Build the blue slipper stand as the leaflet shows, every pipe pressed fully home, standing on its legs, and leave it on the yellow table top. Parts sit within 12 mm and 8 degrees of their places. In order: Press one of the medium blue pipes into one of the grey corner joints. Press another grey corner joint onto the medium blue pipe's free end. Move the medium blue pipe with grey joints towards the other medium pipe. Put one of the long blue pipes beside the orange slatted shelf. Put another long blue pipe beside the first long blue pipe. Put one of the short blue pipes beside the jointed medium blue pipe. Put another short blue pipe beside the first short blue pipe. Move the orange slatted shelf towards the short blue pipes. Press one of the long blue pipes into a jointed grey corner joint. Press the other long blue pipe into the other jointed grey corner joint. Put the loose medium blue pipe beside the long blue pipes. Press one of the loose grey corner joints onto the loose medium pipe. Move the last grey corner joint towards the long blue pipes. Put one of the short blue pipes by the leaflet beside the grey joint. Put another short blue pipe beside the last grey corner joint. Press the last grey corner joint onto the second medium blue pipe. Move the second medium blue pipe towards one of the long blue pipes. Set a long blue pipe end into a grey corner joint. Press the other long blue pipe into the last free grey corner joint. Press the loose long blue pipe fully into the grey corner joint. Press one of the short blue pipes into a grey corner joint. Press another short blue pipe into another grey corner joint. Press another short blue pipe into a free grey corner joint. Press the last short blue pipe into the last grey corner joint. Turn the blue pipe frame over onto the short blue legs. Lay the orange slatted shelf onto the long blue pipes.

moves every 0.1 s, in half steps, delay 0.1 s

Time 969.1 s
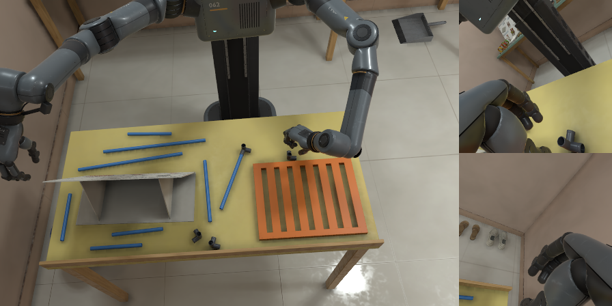C560 R360707367500600500461500408031t517523623i526571625m506571624r487540567e395695468 L541790423486599503553510416034t517479623i526428625m506428624r487460567e590718472

L484520512493528483500
L486516509496522486500
L491512508498516490500
L495506506498510493500
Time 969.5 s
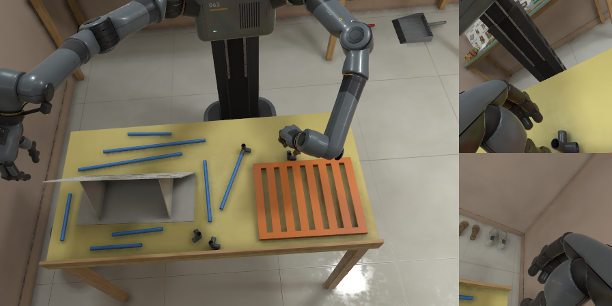C560 R360707367500600500461500408031t517523623i526571625m506571624r487540567e395696468 L538794425498600501537502407034t517479623i526428625m506428624r487460567e585716468

hold
hold
hold
hold
L501506499
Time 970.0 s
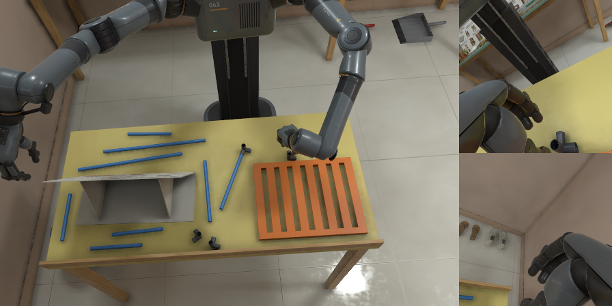C560 R360707367500600500461500408031t517523623i526571625m506571624r487540567e395695468 L538795426500600500534500406034t517479623i526428625m506428624r487460567e585716468

L501514499
L501524499
L503532497
L503536497
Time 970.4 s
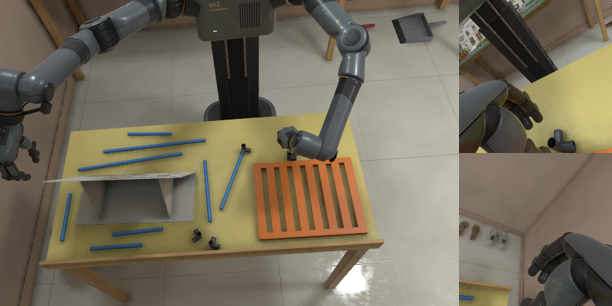C560 R360707367500600500461500408031t517523623i526571625m506571624r487540567e395695468 L538799425500600501534501406034t517479623i526428625m506428624r487460567e583719468

L501534499
L500528500
L500522500
L500516500
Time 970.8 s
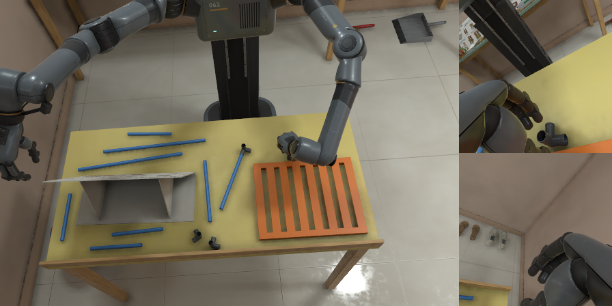C560 R360707367500600500461500408031t517523623i526571625m506571624r487540567e395695468 L538805425500600501534501406034t517479623i526428625m506428624r487460567e581723467

L500510500
L500504500
hold
hold
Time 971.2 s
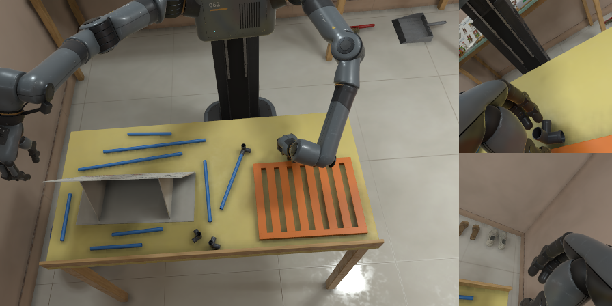C560 R360707367500600500461500408031t517523623i526571625m506571624r487540567e395695468 L538807425500600500534500406034t517479623i526428625m506428624r487460567e581723467

Lt500497500i500503500m500502500
Lt500495500i500505500m500504500
Lm500504500
Lt500496500i500505500m500504500
Lt500496500i500505500m500504500
